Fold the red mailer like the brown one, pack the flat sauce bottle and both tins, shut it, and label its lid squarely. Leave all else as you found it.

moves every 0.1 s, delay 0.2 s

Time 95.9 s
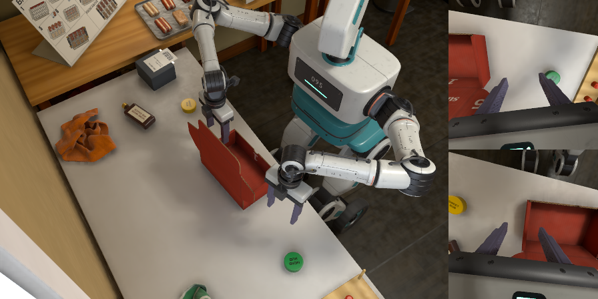C557 R484822479499600501555501416076e477754553 L538820393493599491572499431076e616756392

R474500532500518500500 L514504451497509504500e522513495
R472500529501518500500 L511517462498507503500
R469500526501518500500 L507530475499505502500
R466501520500518500500 L503533488
R463501516500518500500 L500527496
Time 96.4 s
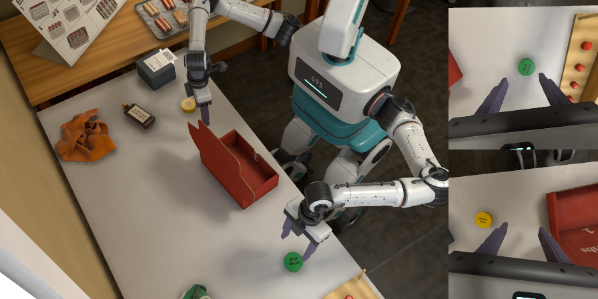C557 R467821497500600500520500402076e477757570 L545829370486599490561501421076e627764389

R461501513501518500500 L500515500
R460500511501517500500 L500505501
R459500509500517501500e499500495
R459500509500518501500e499499493
R459500509500518501500e498501490
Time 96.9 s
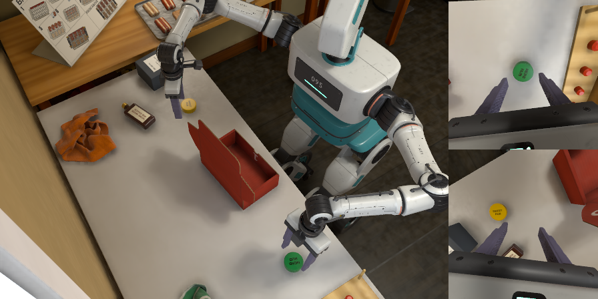C557 R447821503501600501489501401076e476759572 L544835370486599490561500421076e628767388

R459501509500517501500e497502487
R459500509500517501500
R459500509500518501500
R459503509500518501500
R460507508500517501500
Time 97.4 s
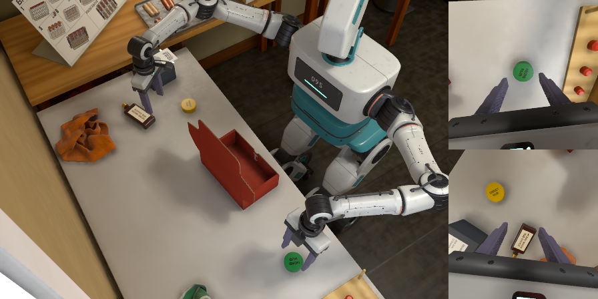C557 R423821509501600500453501412076e475761564 L544835370486598490561500421076e628767388

R468518507500514501500
R477529505501509501500
R488531502501504501500
R496526499500501501500
R500514500
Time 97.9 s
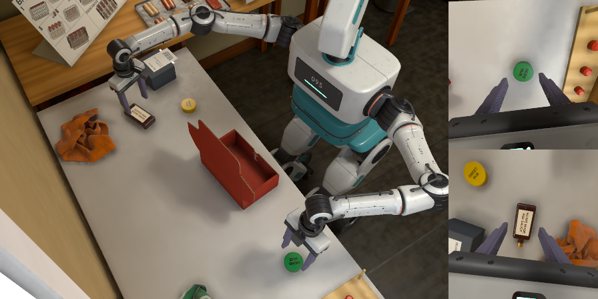C557 R410833512501600501438502422076e472768552 L544835370486599490561500421076e628767388

R500504500
hold
hold
R501509499499501500500 L500509499
R502518499499501501500 L501518498
R501522500 L501523499e500504499
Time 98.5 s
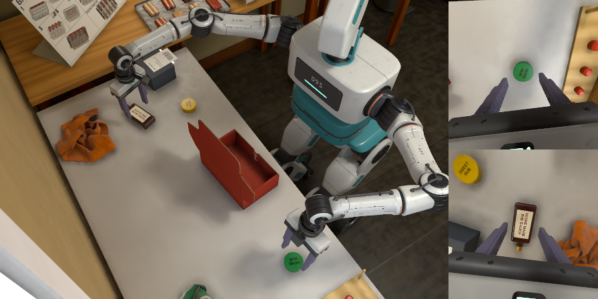C557 R410836512501600500438501422076e472770554 L544835370486598490561500421076e628768388

R500520500 L500522500
R500517500 L500518500
R500514500 L500514500
R500507500 L500507500
L500502500
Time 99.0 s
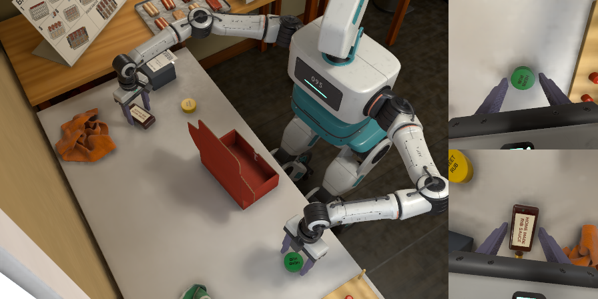C557 R411847512500600500437500422076e471774556 L545847369486599490561500421076e627771387

hold
R500500500500500500479 L500500500500500500475
hold
hold
hold
hold
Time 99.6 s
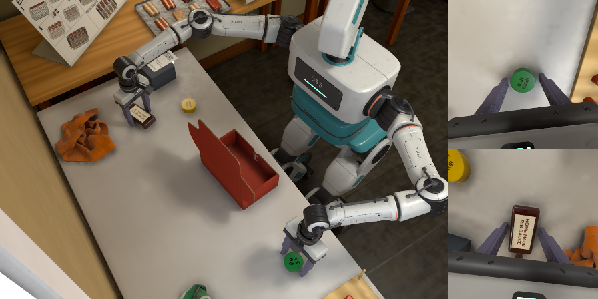C557 R411847512500600500437500422076e471775557 L545847369486599490561500421075e627771387

hold
R500498500 L500498500
R500490500500500500495 L500490500500500500492
R500479500 L500479500
R500468500 L500469500
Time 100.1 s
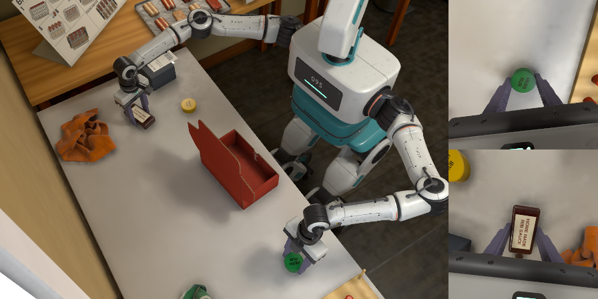C557 R411846512500600500437500422059e471774557 L545846369486599490561500421057e628771388

R500463500 L500464500
R500466500 L500468500
R500474500 L500475500e499489503
R500486500 L500487500
L500495500
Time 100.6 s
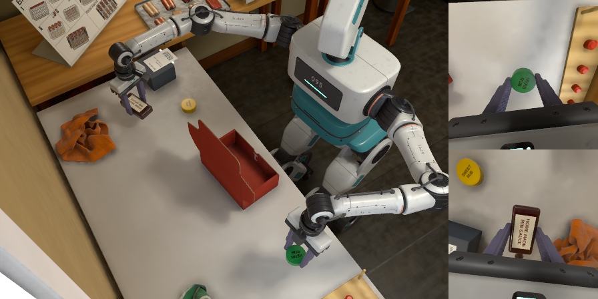C557 R410829512500600500437500422059e472768555 L545829369486598490561500421057e628765389

hold
hold
R502486499500501500500 L500497500
R507474498500502500500 L500494500
R522475493500502500500e505481513 L501491500
R538485489500503500500 L501490500
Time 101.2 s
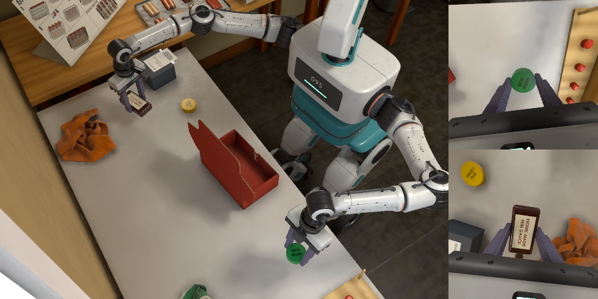C557 R411825512500600500436500423059e473765554 L544828369486599490561500421057e628764389

R548493486500503500500 L500489501
R551498485500503499500 L500489502
R552500484500503499500 L500490504499500500500
R553500484500503499500 L500492507
R554500484499502499500e504492508 L500494510
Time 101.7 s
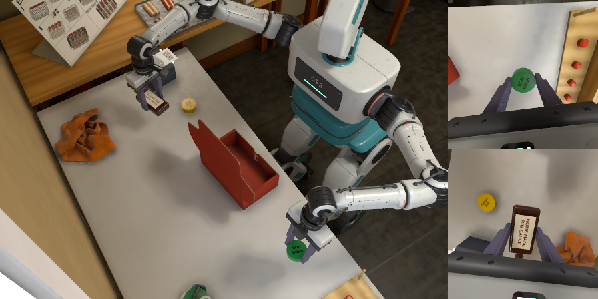C557 R436820504499600500432500427059e476758567 L545822370486598490561500421057e628763390

R553500484499502499500e504491503 L499495511
R553500483500503499500e503492498 L499497511
R552500482500503499500e503492493 L500498511
R550500479500503499500e503490486 L500498511
R548500474500503499500e503489478 L500499511
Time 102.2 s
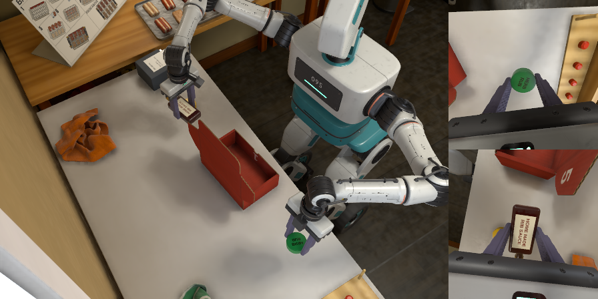C557 R465820494499600500428499430059e478754568 L544820376486598489561500421057e628761390

R544499468500502499500e504488469 L499500511
R540499463500502499500e506489463 L499500511
R537499460499503499500e508490459 L499500511
R536499459499503500500e511491457 L500500512
R536499459499503500500e514493456 L500500512
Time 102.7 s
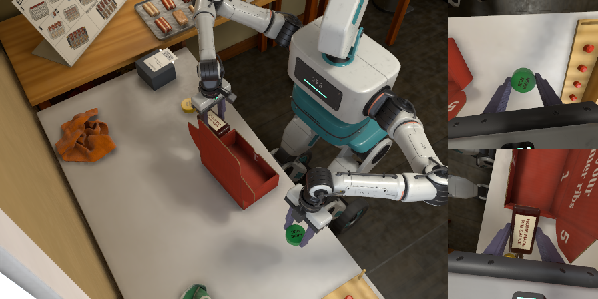C557 R486820478500600501425500434059e481748550 L544820381486598489561500421057e628761390

R535499459499503500500e516495456 L500500511501500500500
R533505461e516499459 L499500511
R529513466500502500500e515503462 L499500512
R520523476e509509472 L499500512
R510533488e501513484 L499499511
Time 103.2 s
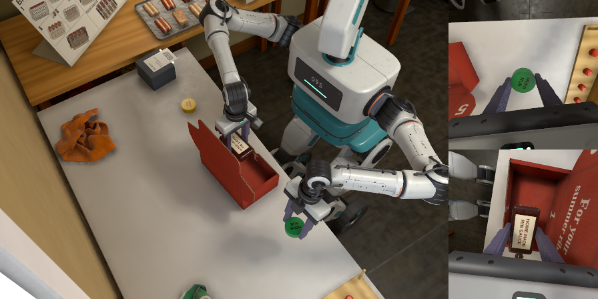C557 R505822456500600501422500438059e489746526 L544820388486599490561500421057e628760390

R503537496e496515492 L499500511
R501534500499500500500e495514495 L499500511
R500528500e496511496 L500500512
R500521500e498508496 L500499511
R500515500 L499499510
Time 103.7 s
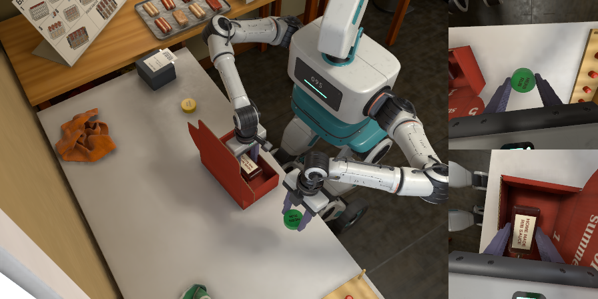C557 R509840451500600500421500439059e488753520 L543820394486599490561500421057e627759391

R499512501500500500510 L499500508
R500506500500500500508 L500500505
R500501500
hold
hold
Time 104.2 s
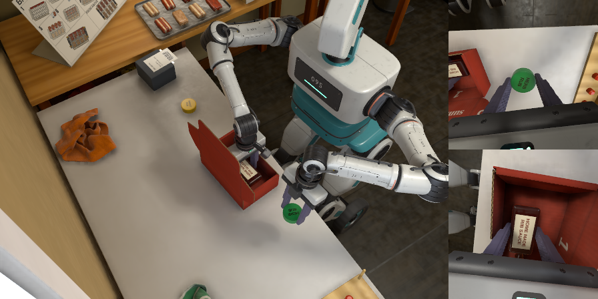C557 R509847451500600500421500439069e488756519 L543820398486599490561500421057e626758391

hold
hold
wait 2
R500486500
R500471500
R500457500
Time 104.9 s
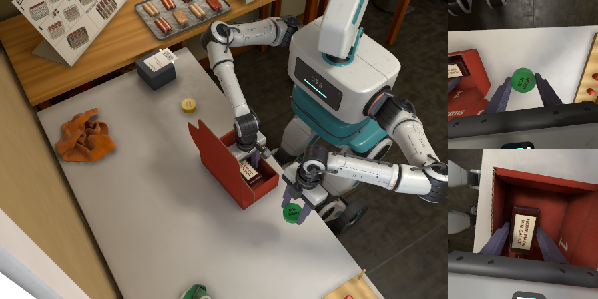C557 R509844451500600500421500439067e488755520 L543820398486599490561500421057e626759391

R499452502500499500509
R492456510500494501500
R485467520501489501500e496486524 L498499502
R480482527501484501500 L490499510
R477495531501482502500 L480499521
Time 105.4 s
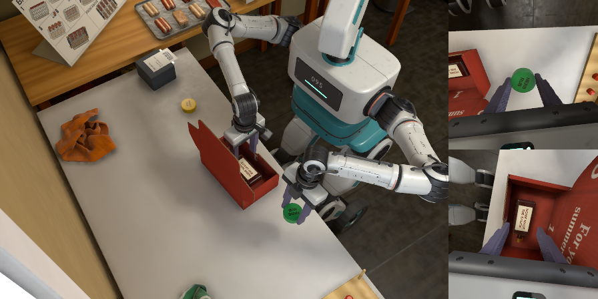C557 R506822455499600500427499432075e488746528 L543820398486599490561501421057e626758391

R475500532501482503500 L470500530e465486507
R476500532501482503500 L464499536e457484511
R476500532501481503500 L462499539e454486514
R476500532501481502500 L462499540
R476500532501482502500 L461499540
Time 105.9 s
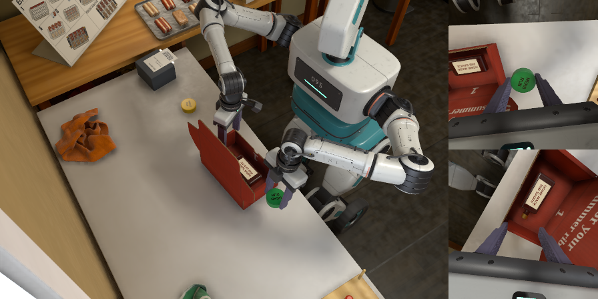C557 R492820475494600499458497409076e481747546 L525820417487599490561500421057e606752396

R476500532501482502500 L461500539
R477500532501481503500e496508537 L464507535e458498523
R477500532501481503500e499509537 L467515529e464502521
R476500532501482503500e499512537 L476525516
R476500531501482502500e500515536 L484534504
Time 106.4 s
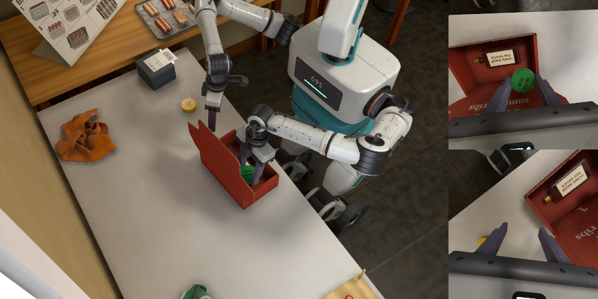C557 R480820491490599497490496401076e478753567 L507823435487599490561500421057e582750408

R476500531501481502500e502516535 L491536497
R476500532501481503500e505515535 L494534496
R476500532501482503500 L497527497
R476500531501482503500 L499520499
R476502532501481503500 L500515499
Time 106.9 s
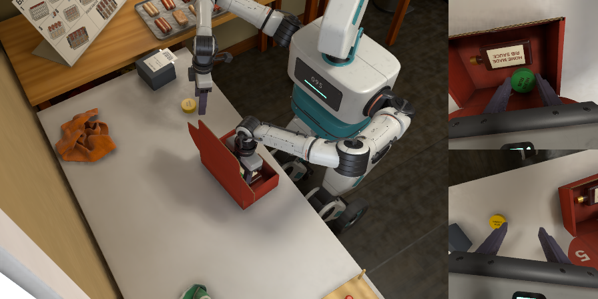C557 R467820508487599494525497403076e480762587 L502841435486599490561500421057e576759408

R477506531501481503500 L499511499
R481517526501485502500 L500505500
R486528519501489502500
R492531510500494501500
R498526503 L500500500500500500510
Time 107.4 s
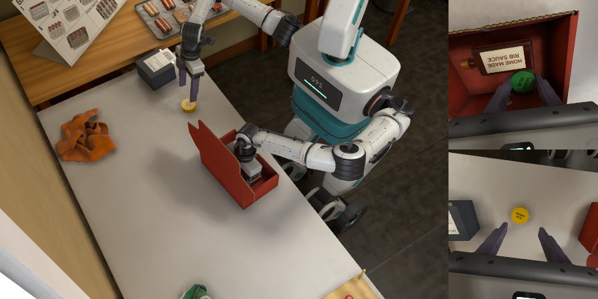C557 R456829524486598490554500416076e485773601 L501846435486599490561500421057e575762408

R500515500
hold
hold
hold
hold
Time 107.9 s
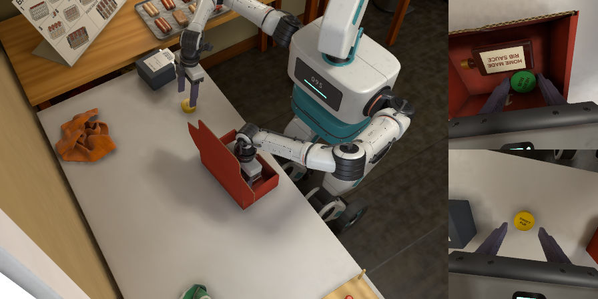C557 R456835524486598490554499416076e486776603 L501846435486599490561500421067e575762408

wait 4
R501508499
R502518499e500500500
R501522499
R500521500
R500519501
R500514500
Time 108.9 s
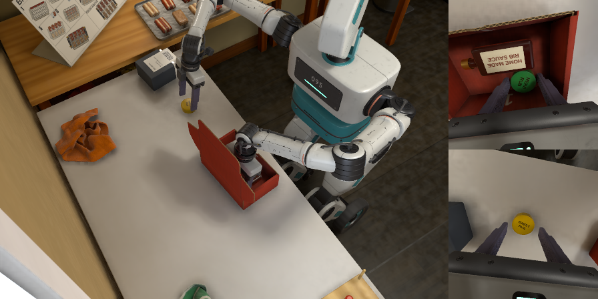C557 R456843524486598490554500416076e485777603 L501846435486599490561500421067e575761408

R500507499
hold
hold
R500500500500500500476
hold
hold
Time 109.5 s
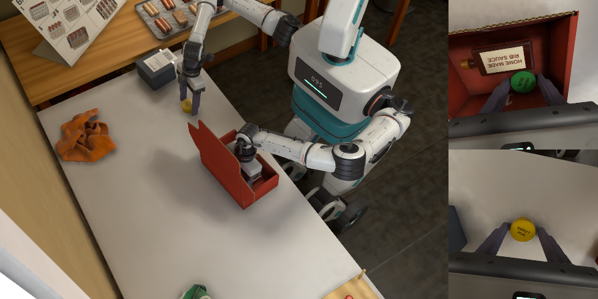C557 R456847524486598490554499416076e485778603 L501846435486599490561500421067e575761408

hold
hold
hold
R500498500500500500493
R500490500
R500480500500500500504
